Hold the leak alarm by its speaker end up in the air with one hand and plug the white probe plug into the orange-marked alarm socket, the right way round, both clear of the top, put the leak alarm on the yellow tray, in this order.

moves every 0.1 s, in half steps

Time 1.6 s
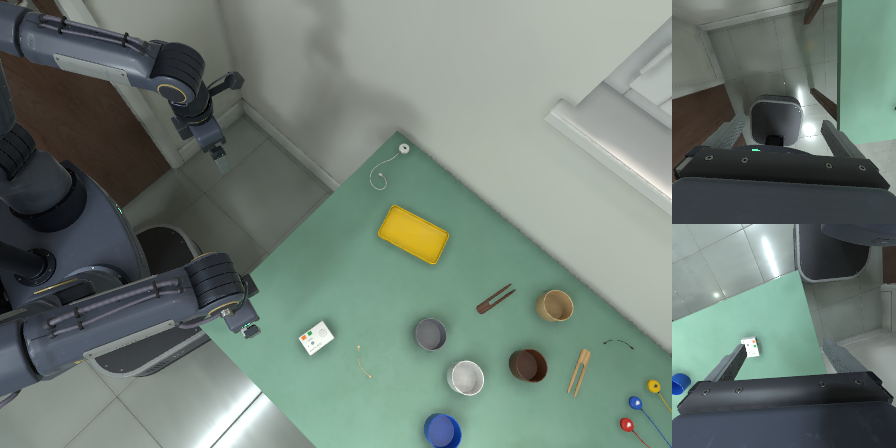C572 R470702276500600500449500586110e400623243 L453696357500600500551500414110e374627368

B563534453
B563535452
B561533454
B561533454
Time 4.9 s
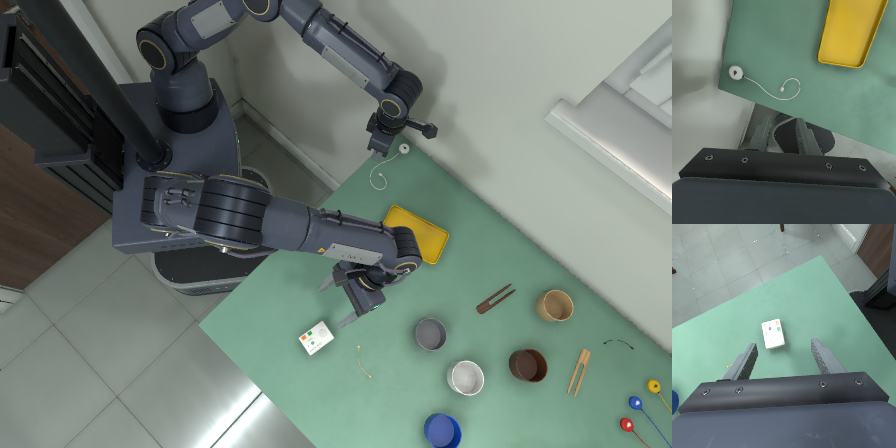C572 R514726274448578465453508588077e478638298 L546729370499600500452499412030e482650412

R512558468488484542500 L534582487500538498500
R508556473489486538497 L525574490500534498500
R504546482493492523500 L515558495499520498500
R503538488498496510497 L511542498
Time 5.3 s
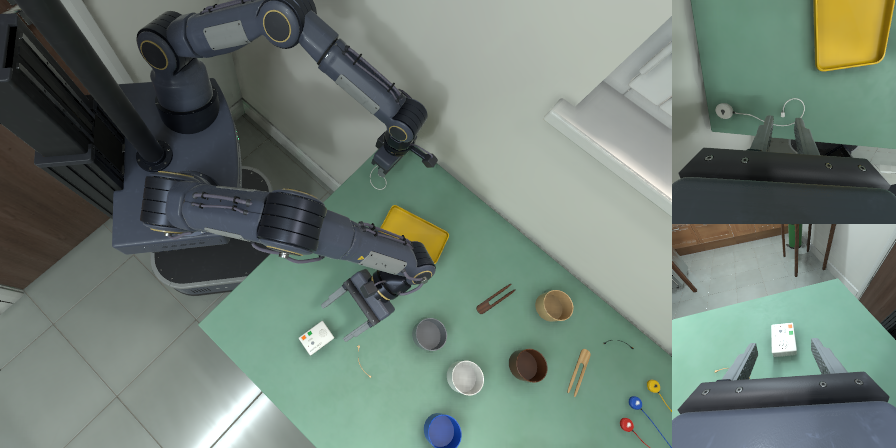C572 R516738268433558454444500583077e495654300 L552745368500600500432500426030e490661408

R501518494500498502497 L502520499
R500506500
hold
hold
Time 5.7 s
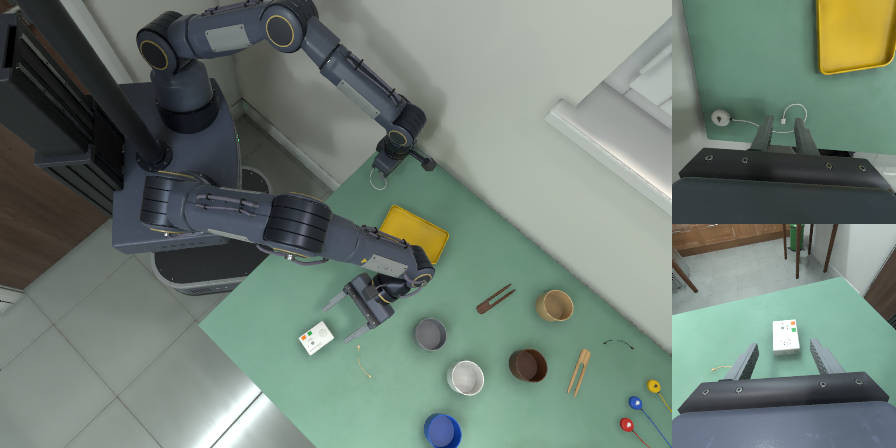C572 R516741267432557454443500582074e496656300 L553748367500600500432500426030e490663408

hold
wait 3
R498496501 L497496503
hold
R497496503
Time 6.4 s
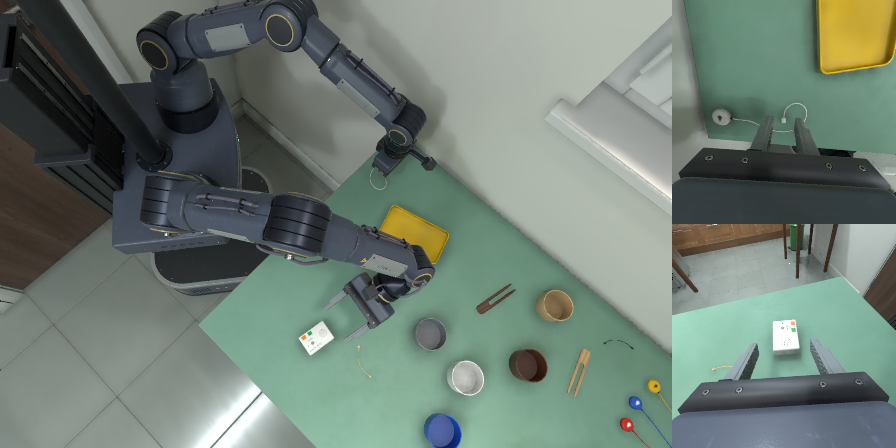C572 R516741267433558454443500582074e496656300 L553748367500600500433500426030e490663408

hold
hold
R492512498 L498506501500498500491
R485530494500500500496 L495514503500496500483
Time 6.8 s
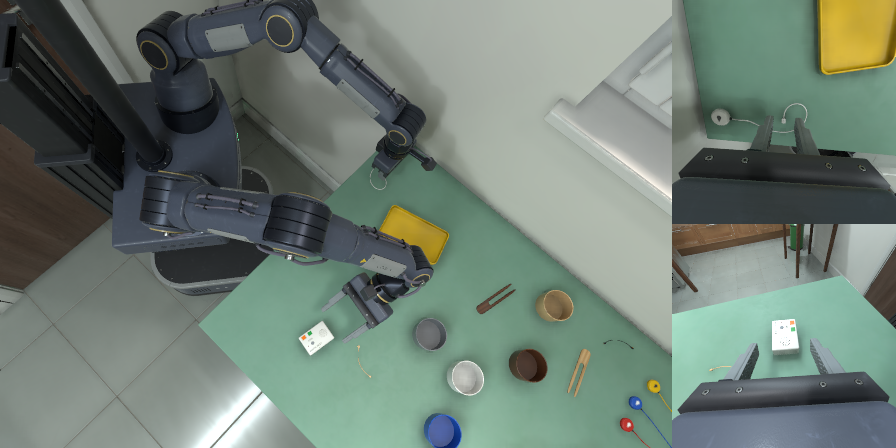C572 R516742267433558454443500582074e496656300 L553748367500600500433500426030e490663408

R476546488500498500500 L495524505500494500500
R469554484 L497530503500494500500
R473544485 L498524501500496500500
R480528489 L498514501
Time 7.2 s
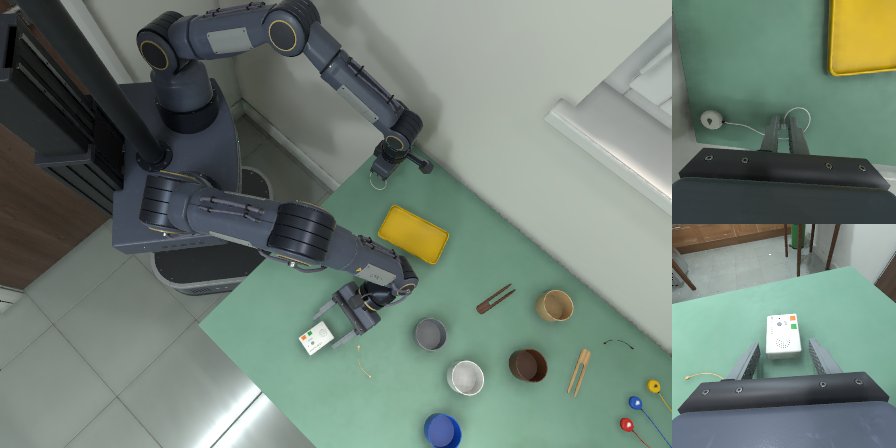C572 R510753264433557453443500582070e498660298 L552755368500600500436500423013e491665408

R489510495 L498506501
hold
R498498501
L498498501
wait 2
L498500501500498500500
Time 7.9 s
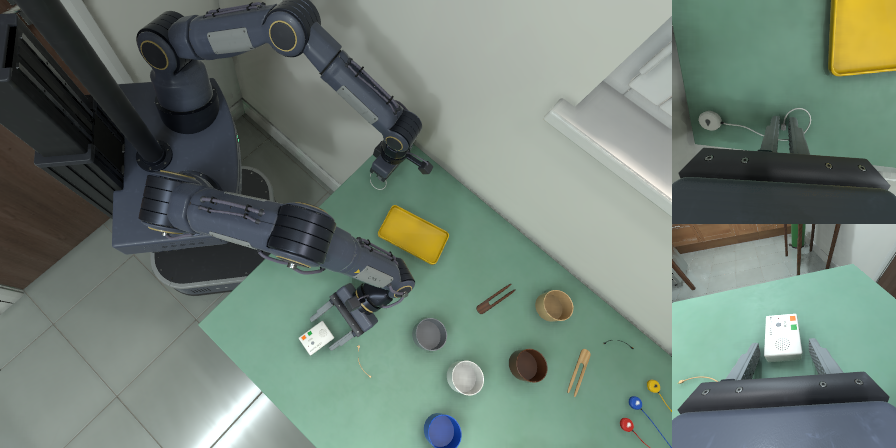C572 R509754263433558453443500582070e498661297 L552755368500600500436500423013e492665408

L498504501500496500500
L498506501500496500500
L498504501
L498502501
